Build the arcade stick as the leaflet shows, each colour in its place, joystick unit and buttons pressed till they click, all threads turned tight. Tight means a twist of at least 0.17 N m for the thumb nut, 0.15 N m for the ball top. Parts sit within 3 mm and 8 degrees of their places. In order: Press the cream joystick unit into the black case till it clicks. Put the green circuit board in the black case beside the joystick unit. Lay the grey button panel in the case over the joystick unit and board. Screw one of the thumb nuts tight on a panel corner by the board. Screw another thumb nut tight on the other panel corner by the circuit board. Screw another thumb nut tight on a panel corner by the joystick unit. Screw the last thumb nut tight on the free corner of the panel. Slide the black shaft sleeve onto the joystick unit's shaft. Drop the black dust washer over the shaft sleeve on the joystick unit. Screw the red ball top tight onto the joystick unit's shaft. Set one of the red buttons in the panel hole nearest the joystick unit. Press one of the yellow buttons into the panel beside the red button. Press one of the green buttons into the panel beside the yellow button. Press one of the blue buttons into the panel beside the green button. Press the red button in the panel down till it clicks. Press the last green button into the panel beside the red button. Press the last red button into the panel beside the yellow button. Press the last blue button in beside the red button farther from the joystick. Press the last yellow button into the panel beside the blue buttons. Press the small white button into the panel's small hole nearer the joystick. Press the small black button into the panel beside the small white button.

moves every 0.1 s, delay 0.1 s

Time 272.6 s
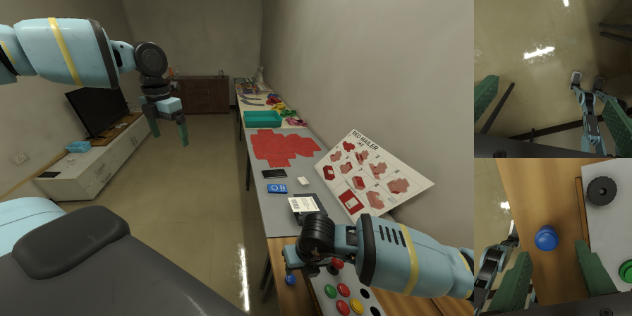C536 R548646297500600500600500510046e608568256 L448565359500600500589501455110e395505303

R498502502501499500500
hold
hold
R502510493500500500488
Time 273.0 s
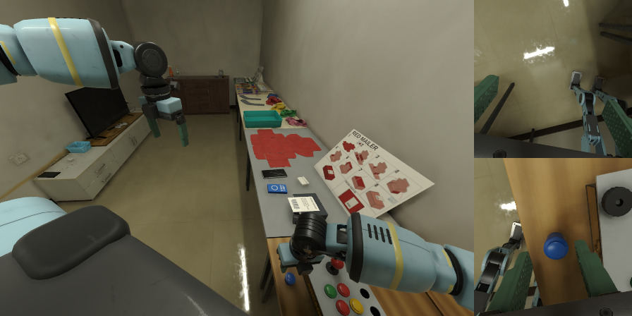C536 R546647298500600501599499510046e606569257 L448565359500600500589501455110e395505303

R503521488499500501483
R502524491
R501520497
R500512499
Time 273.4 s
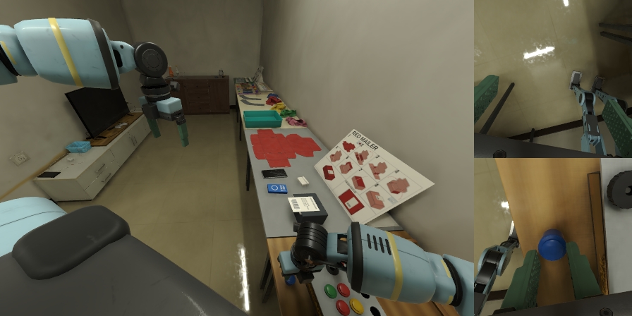C536 R546654295500600500599500510029e606573255 L448565359500600500589500455110e395505303

hold
hold
R500501500500501500484
hold
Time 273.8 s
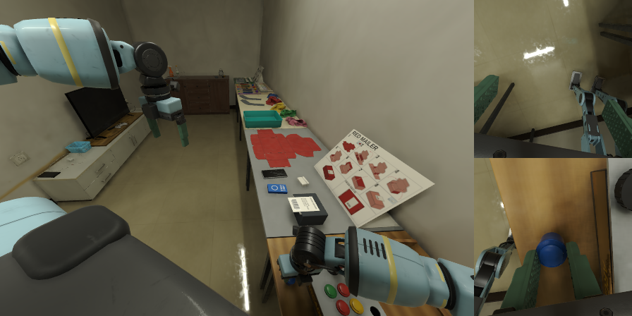C536 R546657295500600500599500511029e606575255 L448565359500600500589500455110e395505303

hold
hold
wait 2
R500492499
R500480499
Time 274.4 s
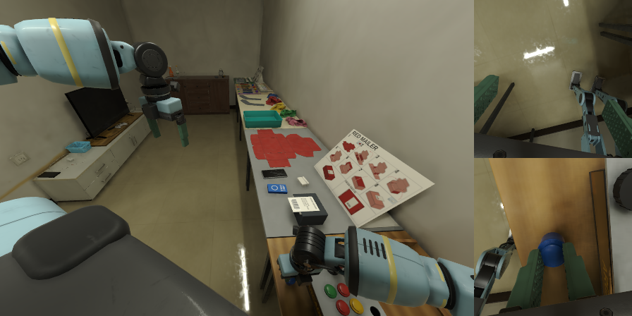C536 R546657295500600500600500510022e606575255 L448565359500600500589500455110e395505303

R501467500e506478502
R503460497
R513462488500501499500
R524471477
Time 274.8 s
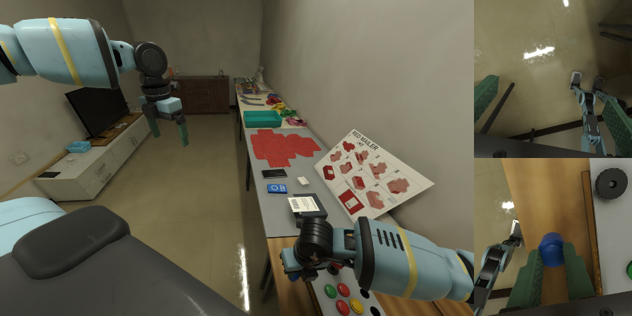C536 R547646295500600501600500510022e609567255 L448565359500600500589500455110e395505303

R532482469499501500500
R536491465499501500500
R538498464
R537501465e527493456
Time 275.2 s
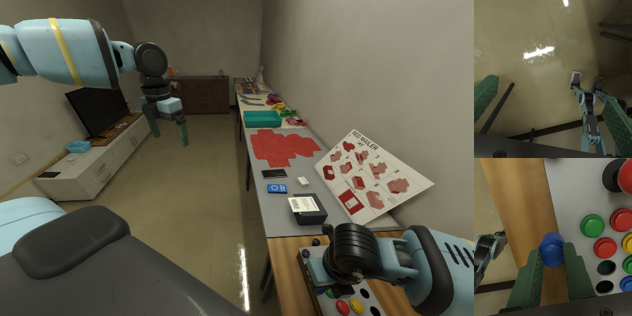C536 R560635282500600500600500508022e622561242 L448565359500600500589500455110e395505303

R534505468500501500500e522495458
R529509472e517499462
R517514483
R506516495500500499500
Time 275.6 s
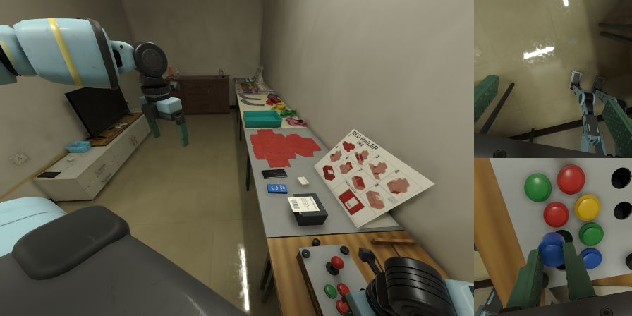C536 R573636269500600500600500507022e632559223 L448565359500600500589500455110e395505303

R500511500
R499504501
R500500501
hold
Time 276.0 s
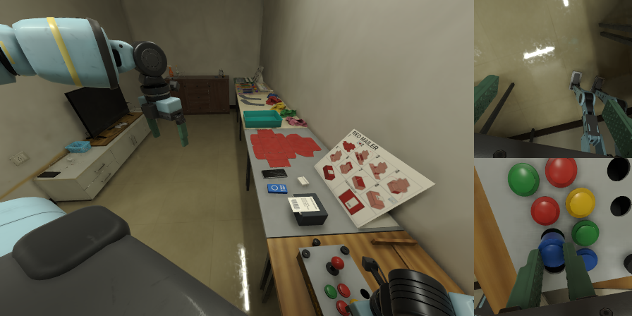C536 R576641265501600500600499507022e633561221 L448564358500600500589500455110e395505303

R500500500
R500504501
R500507501
R500508500
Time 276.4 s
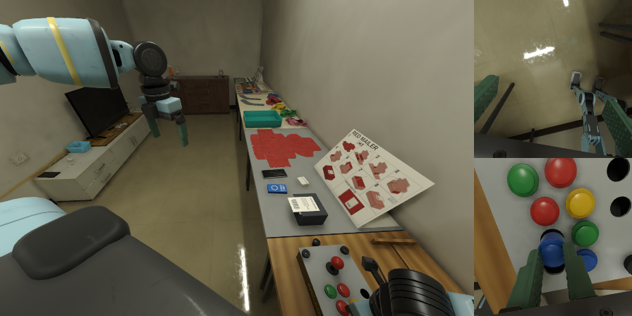C536 R576642266501600500600499507022e632561222 L448564358500600500589500455110e395505303

R500507500
hold
hold
hold
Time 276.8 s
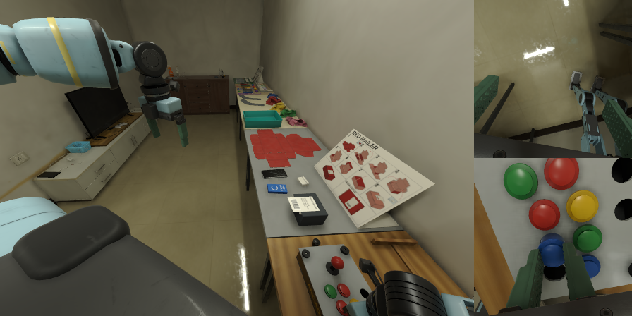C536 R576644266501600500600499507022e632563222 L448564358500600500589500455110e394505303

R500507500
R500514500
R500516500
R500515500
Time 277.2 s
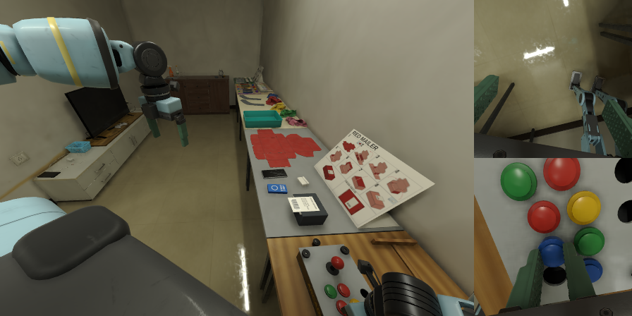C536 R576647266501600500600499507022e632565222 L448564358500600500589500455110e395505303

R500516500
R501519500
R501514500
R501508500
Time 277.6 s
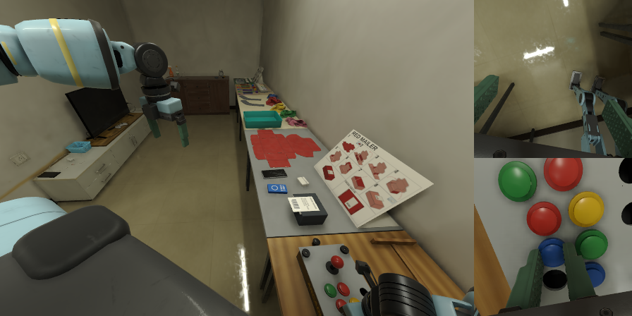C536 R576649267501600501600499507022e632566223 L448565359500600500589500455110e395505304

R501502500e500498501
R500498500
R500497500
hold
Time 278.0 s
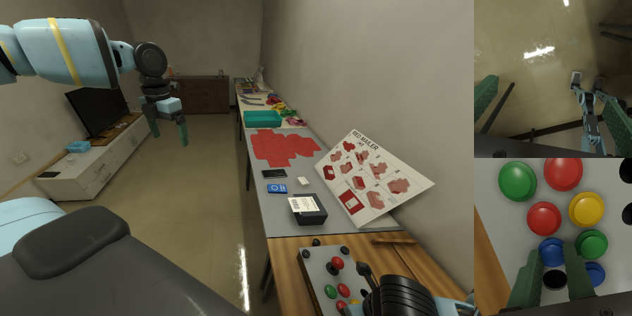C536 R576649266501600500600499507022e632565222 L448565358500600500589500455110e395505303

hold
hold
R500498500500500500510
R500498500500500500507
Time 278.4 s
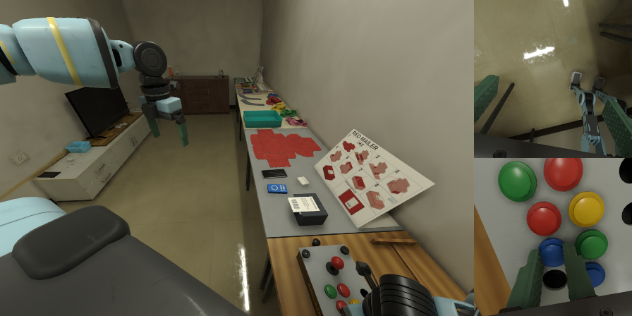C536 R576649266501600500600499507022e631565222 L448564358500600501589500455110e394505303

R500490499
R504480498499500500500
R521478494498500500504
R540483489497500500506
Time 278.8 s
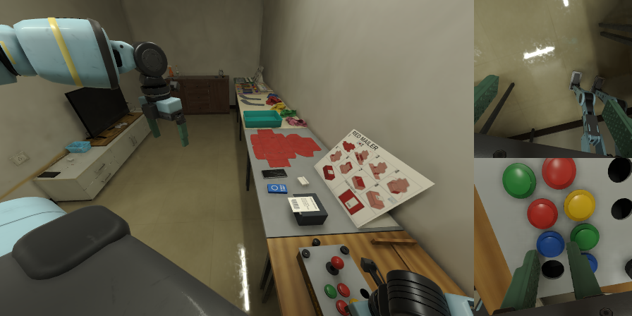C536 R578642265501600500600499507030e633562221 L448565359500600500589500455110e395505303

R553489485498499500500e512484453
R561495483499499500500e509486450
R563498483499500500500
R563500482498500500503
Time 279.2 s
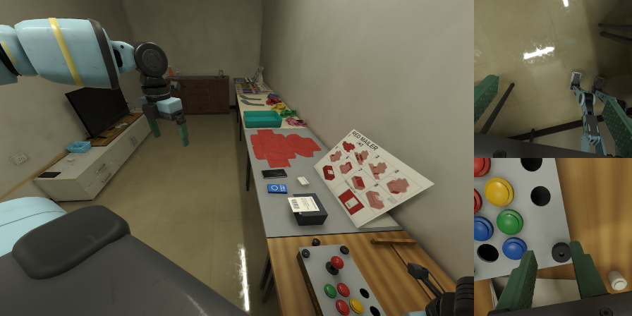C536 R602638259500600497600500508035e637555202 L448565359500600500589500455110e395505303

R563500484
R562502483499499499500
R562504483499499499500
R561506484498499500505
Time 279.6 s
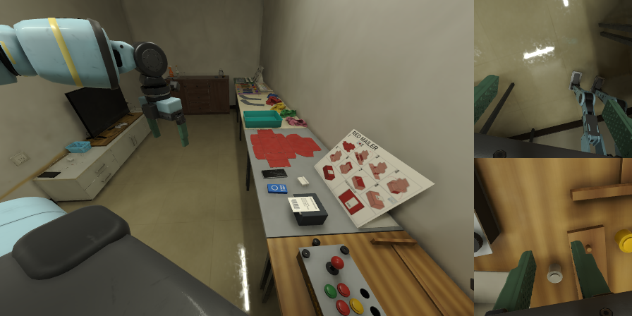C536 R629639251500600495600500508038e637554185 L448565359500600500589500455110e395505303

R557510485e499499494
R549514487499499499500e500500501
R533516491498499499500
R516517495
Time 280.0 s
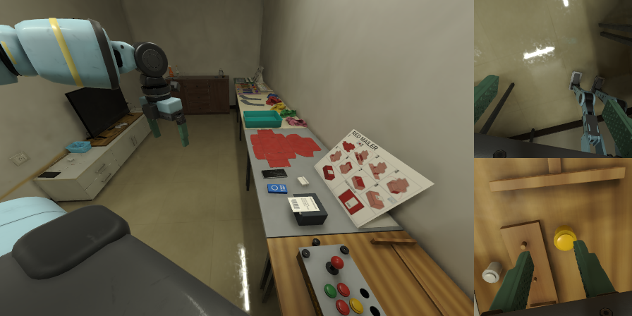C536 R651643245500600493600501509043e637554182 L448565359500600501589500455110e395505303

R506510499
R501503500500500499503
hold
hold
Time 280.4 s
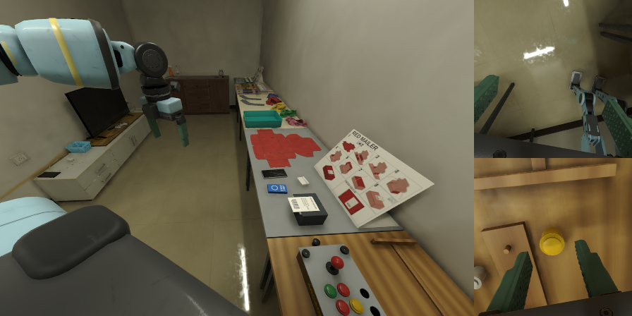C536 R655647244501600492600500510046e637556184 L448565359500600500589500455110e395505303

R500500500
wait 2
R500511494500500500487
R499521490499500500482
R499523492
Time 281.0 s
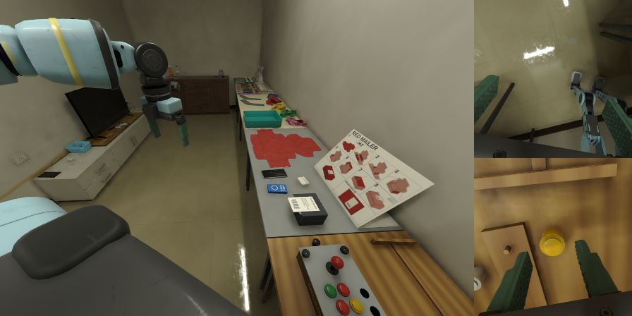C536 R655649243501600492600500510046e637556183 L448565359500600500589500455110e395505303

R500520497
R500512499
hold
hold
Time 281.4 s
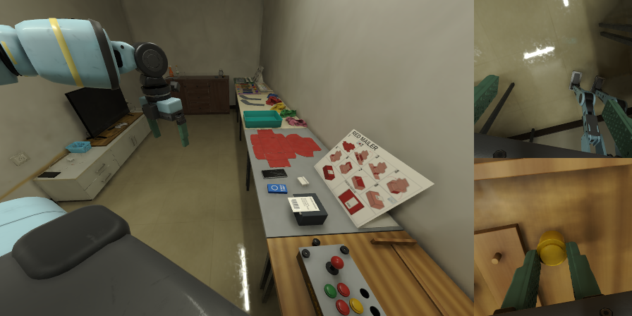C536 R655657241501600491600500510028e637559185 L448565359500600500589500455110e395505303

R500502500500500500484
hold
R500502499
hold
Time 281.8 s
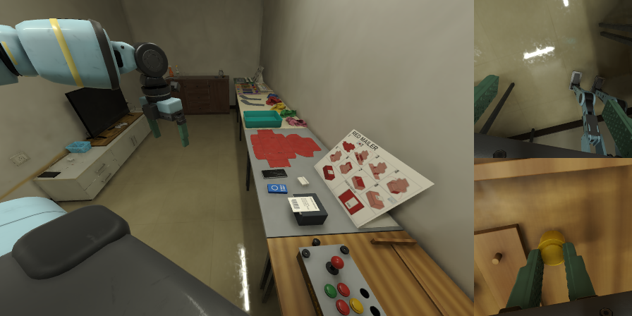C536 R655657241501600491600500510022e637559185 L448565359500600500589500455110e395505303

hold
hold
R500492499
R500479499
R498464501
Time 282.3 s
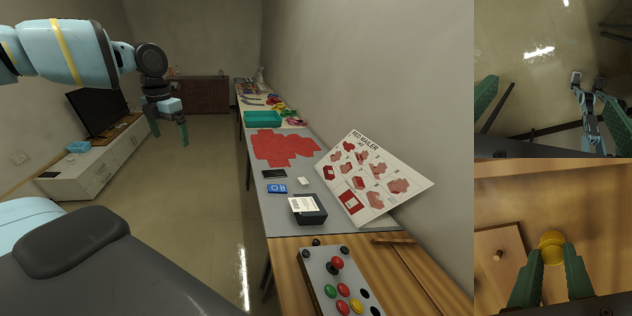C536 R655656240501600491600500510022e637558184 L448565359500600500589500455110e395505303

R491457502
R471463505
R451474509499501500500
R442485511e501496504
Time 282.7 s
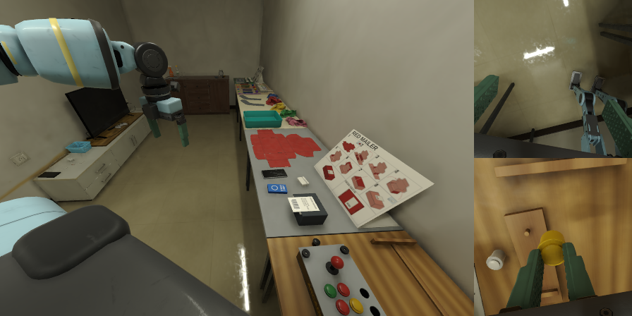C536 R646638242501600491600499510022e636554178 L448565359500600500589500455110e395505303

R439492512500501501500e503495513
R438497512e503499520
R437499512e503503526
R437499512e502502535
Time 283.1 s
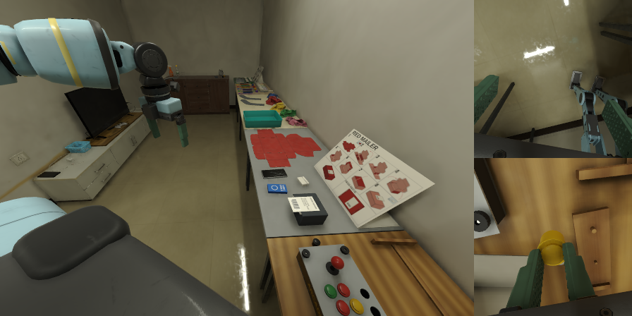C536 R619634248501600491600499508022e637553182 L448565359500600500589500455110e395506303

R437502511
R438501512500501500500
R439501512
R444503511e491508553
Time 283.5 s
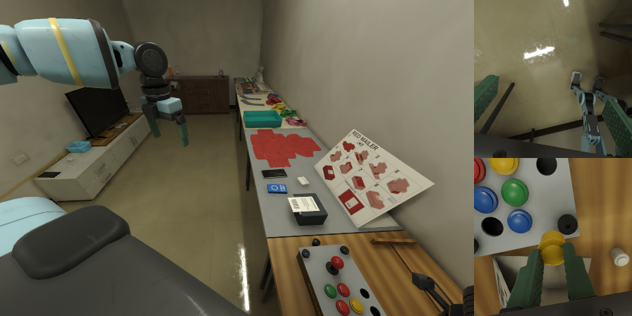C536 R595635253502600491600499508022e638555200 L448565359500600500589501455110e395505303

R452506509500501501500e489509547
R472513505
R491517501
R500512500
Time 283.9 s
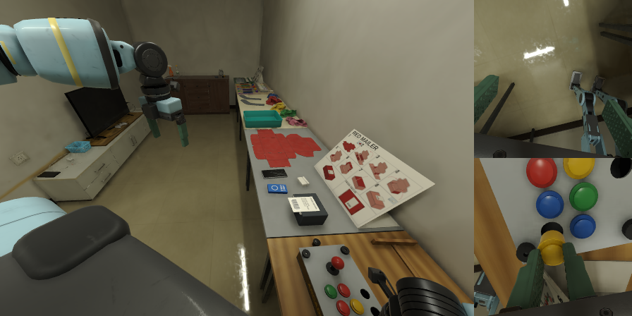C536 R575639256501600491600499507022e634559219 L448565359500600500589500455110e395505303

hold
hold
hold
R501504500
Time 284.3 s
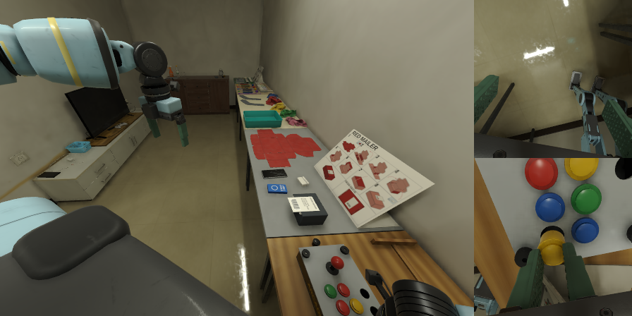C536 R575641256501600491600500507022e633561219 L448565359500600500589500455110e395505303

R501508501500500499500
R500508501
R500507500
hold
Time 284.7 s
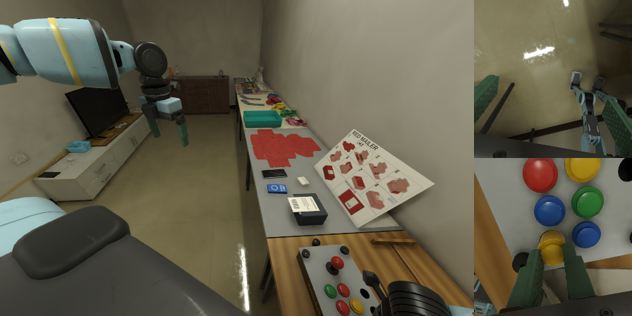C536 R575644257502600491600499507022e633562220 L448565359500600500589500455110e395505303

hold
hold
R500507500
R500514500
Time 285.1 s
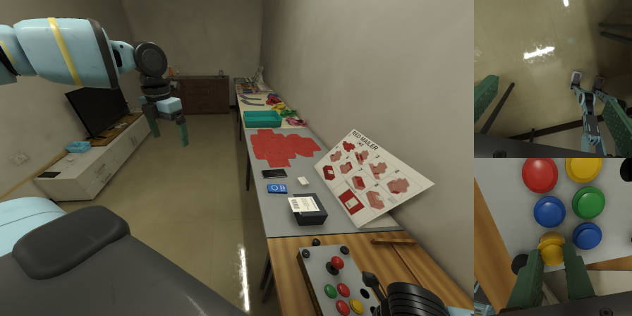C536 R575645257502600491600499507022e633563220 L448565359500600500589500455110e395505303

R500516500
R500514501
R500517500
R501520500
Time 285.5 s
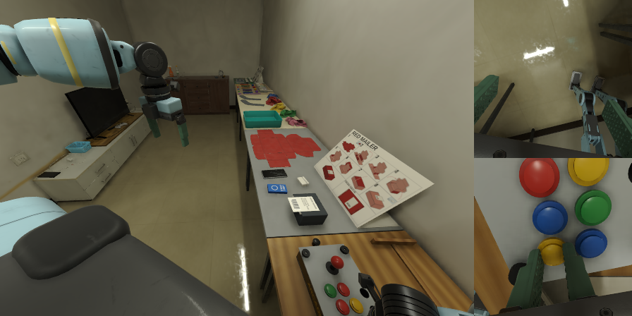C536 R575649257502600491600498507021e632565222 L448565359500600501589500455110e395505304

R501514500e499504502
R501501502500500500500 L502501502
hold
hold
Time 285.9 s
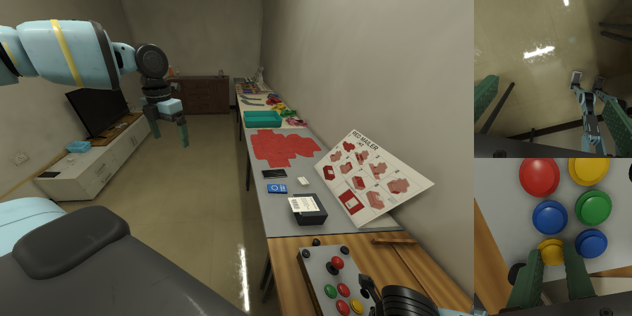C536 R575648256502600491600498507022e632565221 L448565358499600500589500455110e395505303

R501501502
hold
hold
R501500502
